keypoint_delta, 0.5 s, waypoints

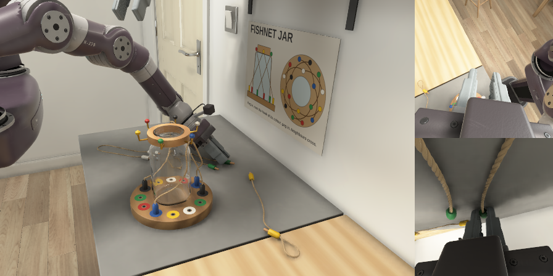R 48 467 878, 70 67 -24, 32 1 95, 12. L -126 40 584, -15 74 -66, -97 0 23, 23. Base. Camera 487, 0 42 91, 100 0 0

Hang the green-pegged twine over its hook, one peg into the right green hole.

R498487499504500512496500490 L500500500 B500500500
